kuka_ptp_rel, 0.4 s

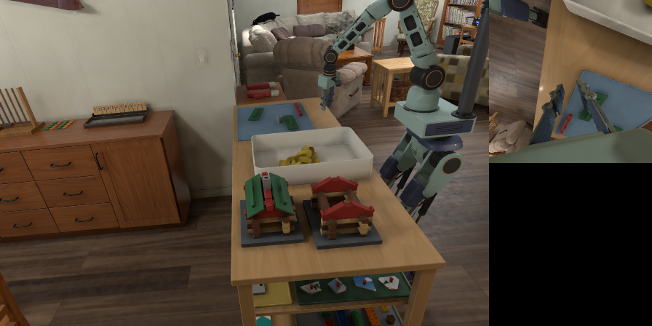R joints -3 21 -30 118 -4 39 35, 410 -224 173, -1 -24 -97, 83 53 -14, 32. Torso joints 389. Base. Camera 848 1384 764, 2 -87 -49, -100 3 -9

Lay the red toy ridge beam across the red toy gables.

PTP_REL {A1 11.79, A2 10.84, A3 0.50, A4 -11.93, A5 6.18, A6 -1.25, A7 -4.34}
